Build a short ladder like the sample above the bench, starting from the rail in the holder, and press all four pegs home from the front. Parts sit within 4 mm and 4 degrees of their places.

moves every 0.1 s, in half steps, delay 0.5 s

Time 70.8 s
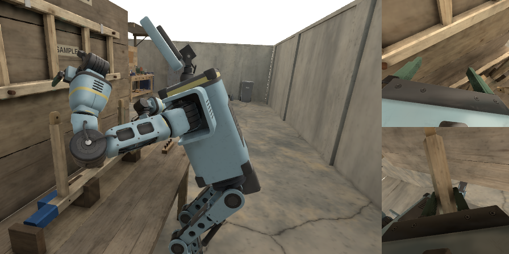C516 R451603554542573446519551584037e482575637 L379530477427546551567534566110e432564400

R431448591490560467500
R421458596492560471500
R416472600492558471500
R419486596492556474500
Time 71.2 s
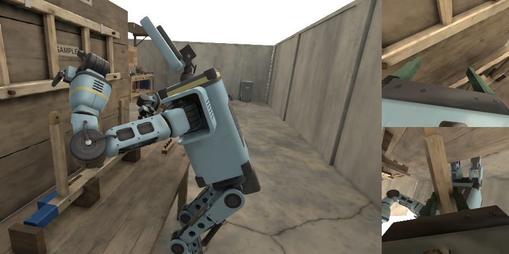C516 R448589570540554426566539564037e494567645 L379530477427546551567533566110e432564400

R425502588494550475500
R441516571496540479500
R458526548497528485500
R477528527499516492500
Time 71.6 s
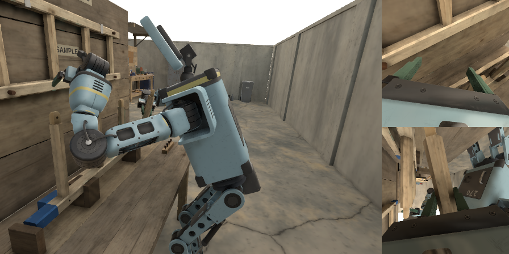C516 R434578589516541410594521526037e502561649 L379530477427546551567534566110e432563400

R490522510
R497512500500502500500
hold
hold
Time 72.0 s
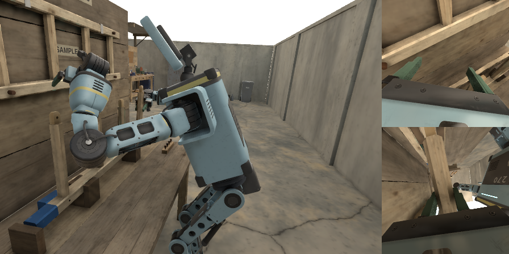C516 R419577609489535407599504489037e502561649 L379530477427546551567534566110e432563400

hold
R502502501
R503506502
R503508502
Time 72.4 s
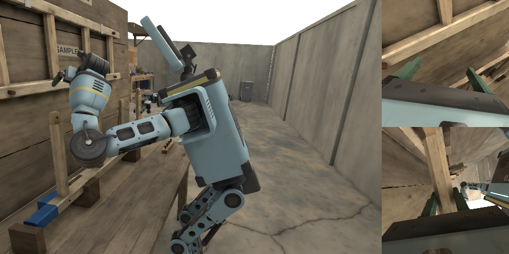C516 R416582612483535408598500482037e501562649 L379530477427546551567534566110e432563400

R502508501
R500510500
R501510498
R501510498
R500510500
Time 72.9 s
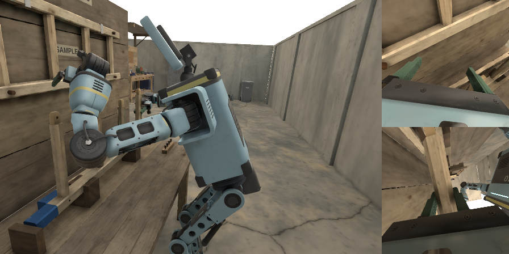C516 R417582612483535408598500482037e502563649 L379530477427546551567534566110e432563400

R500512500
R500512500
R500510500
R500510500
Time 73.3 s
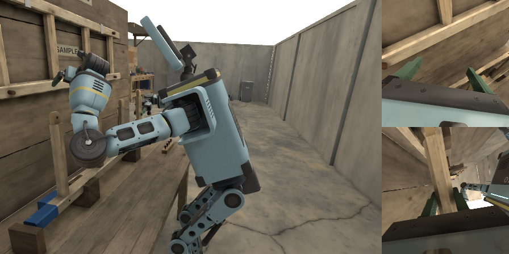C516 R417585612483535408598500482037e502563649 L379530477427546551567534566110e432563400

R501510498
R501510498
R500510500
R500510500500500500500
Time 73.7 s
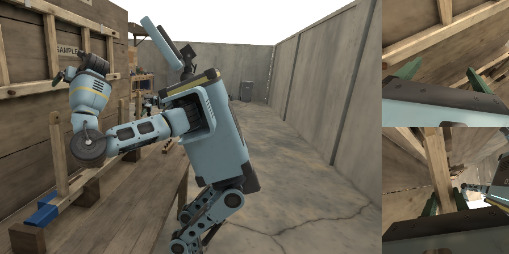C516 R417587613483535408598500482037e502564649 L379530477427546551567534566110e432563400

R500510500
R500510500
R500510500
R500510500
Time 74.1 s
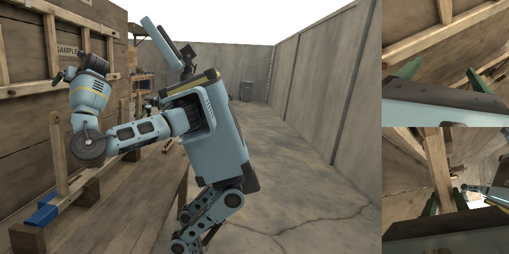C516 R417589612483535408598500482037e502565648 L379530477427546551567534566110e432563400

R500510500
R500510500
R500510500
R500510500
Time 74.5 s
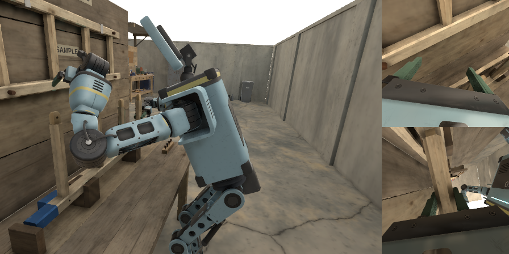C516 R417591612483535408598500482037e501566648 L379530477427546551567534566110e432563400

hold
hold
R502504501500498500540 L500502500501500498464
R500502503500498500540 L503504500504500498500
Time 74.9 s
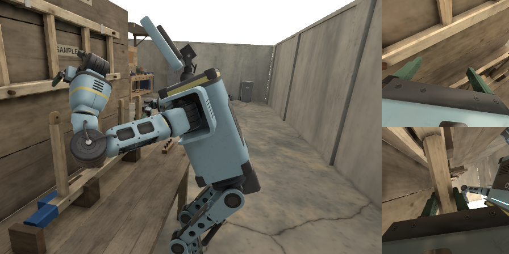C516 R417594612483535408598500482037e501567648 L379530477427546551567534566110e432563400

R502502504500500500540 L503504500504500498500
R502500507502500501540 L503506500504502498500
R502498514503500500540 L504506501505502496500
R503494520503500500540 L506510499509502494500
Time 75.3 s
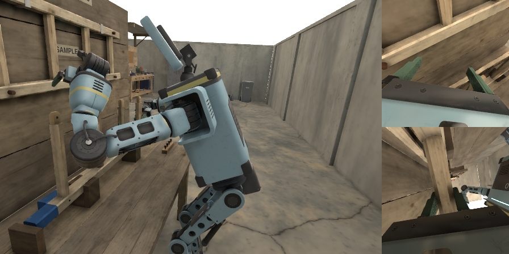C516 R417595613483535408598500482037e501567648 L379530477427546551567533566108e432563400

R514492531506500499531 L512516497516502489500
R530492540514500495500 L518526496522504484500
R555502540532500492500 L527536498534506476500
R578514527550498488500 L534544496543506470500
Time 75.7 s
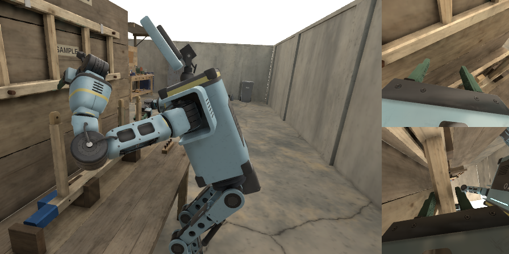C516 R417595614483535408598501482054e501567648 L379531477428545553568530567074e433565399

R590526501561494486500 L538544494546504470500
R589534475567490488500 L536544492546504470500
R569540447567488498500 L533544493546504470500e563576493
R541540423564486509500 L530544493547500471500
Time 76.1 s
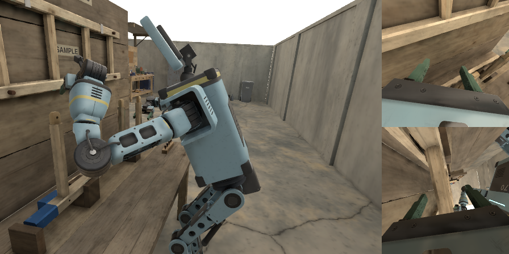C516 R422593621484542411598499482092e503565649 L382535477434544561572514568074e436569397

R505536411557488524500 L529546495545498471500
R468524413550492540500 L526546492545494471500
R441510422538498552500 L519544492542490472500
R425496440526504558500 L514544495537486471500
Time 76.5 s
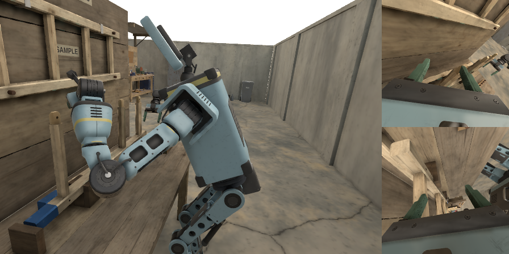C516 R440599619493579439599498486092e519553653 L390545475446535576573475563074e448583392

R418488455518508562500 L508544499536484470500
R418482472514512564500e478528493 L503546502533482467500
R422480483510514563500e482532491 L497550508530478465500
R428482492507518560500e486546489 L491552511526476462500
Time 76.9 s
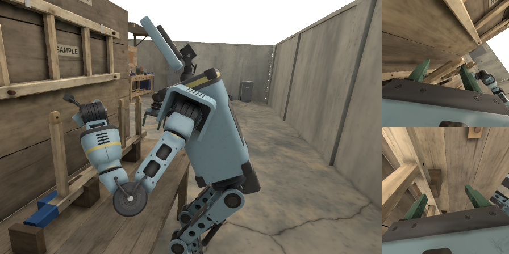C516 R438606601477594474597523496092e519553653 L396554473449518584562440550074e463599393

R437488500503522558500e493574480 L485556516522474459500
R445490506500524556500e502598468 L481558521517472455500
R456496509497530553500e512620454 L475560526514472453500
R467498510494534554500e519638432 L469562527511472453500e479526580
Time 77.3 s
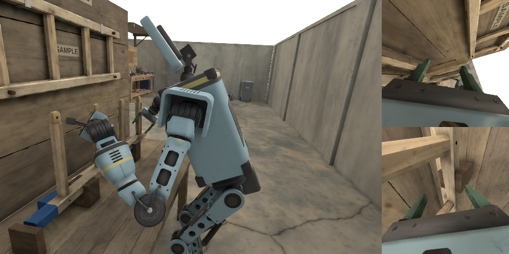C516 R421603593437577489577563497092e512560651 L397564473442510581540416538074e477611400

R476496515493542552500e529654403 L465560529508470450500
R485496519491550548500e528656375 L463558532506470449500
R494494531496558532500e513640354 L457552533505474451500
R500496540501560511500e491614347 L450550532504478455500
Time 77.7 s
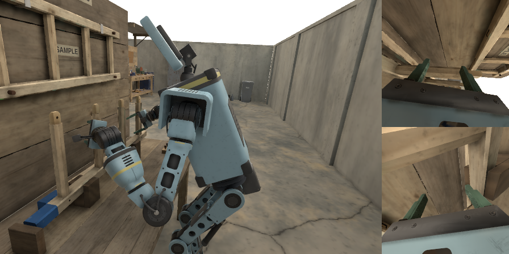C516 R409600592412548500548587490092e510574647 L394575477432516572509405529074e482620411

R500498550507554480500e464574369 L445540529500484460500
R499504554512542451500e436528423 L442534526500490464500
R496506545512518431500e420490479 L437528520497494470500
R492508534510500424500e417472512 L435530516498498473500
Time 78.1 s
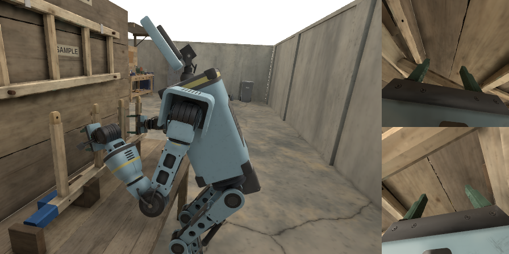C516 R404599594405511529504597477092e515605628 L386589484428540557464409519074e476624429

R478508526506488429500e415464518 L441530511497500475500e435460496
R459514521500486437500e415460513 L451538508496500472500e441460485
R437522517496490449500 L465546503496498469500e453462486
R421530515496494459500 L480554503494498468500e463468489
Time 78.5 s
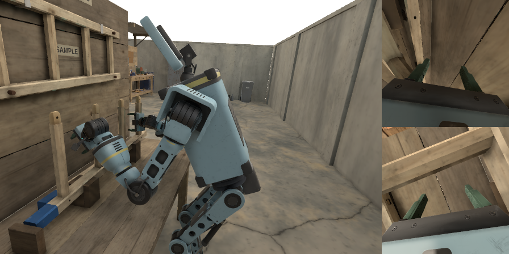C516 R404598603424524560515597481092e508621603 L374597490437559551438423513074e462620440

R426544514495496461500 L494564498494500465500e472476497
R441556511493498460500 L506568499495500464500e476478495
R468572506494500455500 L510568500495500464500e478478493
R492588501492500451500 L510570497494498462500e478478503
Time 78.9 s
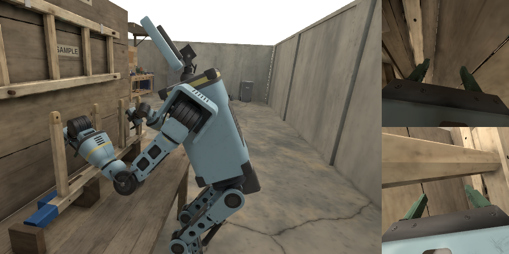C516 R397600609440557556561578486092e490613606 L362604493451572548423438515074e449612442

R507596498491498450500 L511568499494498462500
R514596498492498448500 L512564501495500464500
R514588498494498452500 L508554499496500469500
R511578499494498458500 L507544498495500476500
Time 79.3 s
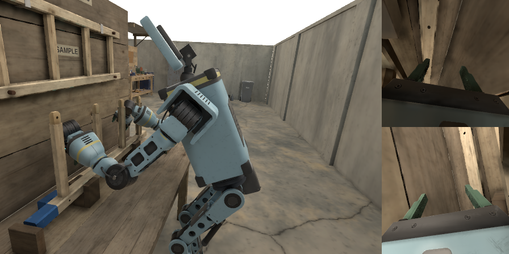C516 R385608612456573552580559484092e473605603 L361616493468583545411457516074e442606440

R508556499496500469500 L506530499498500483500
R507536498497500480500 L504520498499500489500
R504516498497500490500
hold
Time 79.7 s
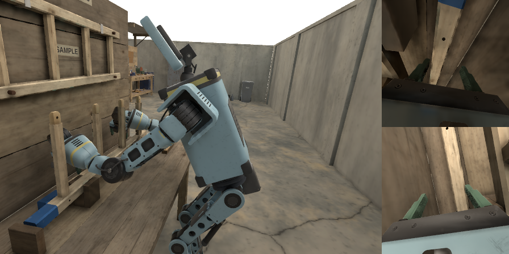C516 R385630612491588547596519482092e465600597 L363632493495591541402487517074e437601443

hold
hold
hold
R499508504502500501500 L502510501
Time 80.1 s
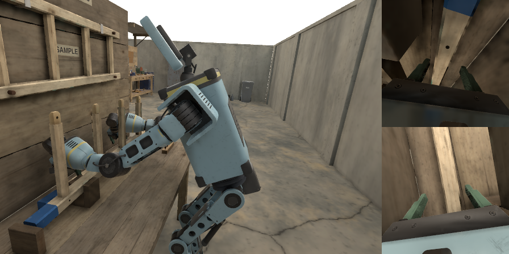C516 R387641611509589544598499482092e459596592 L364638492506592539402499517074e434597446

R501518506 L503518502
R502530504 L503530502
R500536503 L502536501
R500540500 L502542501498500499500
R498540499 L500540500
R498534499 L500534500
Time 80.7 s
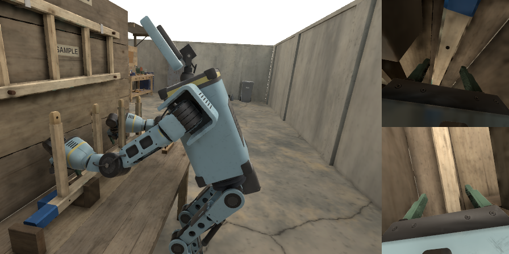C516 R387641612509590544598499482092e459595592 L364639492506592539402499517074e434598446

R500524500 L500524500
R500512500 L500514500
hold
hold
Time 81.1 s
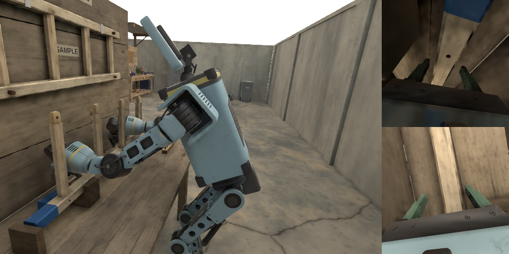C516 R387648612509589544598499482092e459596591 L365646493506592539402499517074e435599447

hold
R500500500500500500460 L500500500500500500460
R500500500500500500460 L500500500500500500460
R500500500500500500460 L500500500500500500460
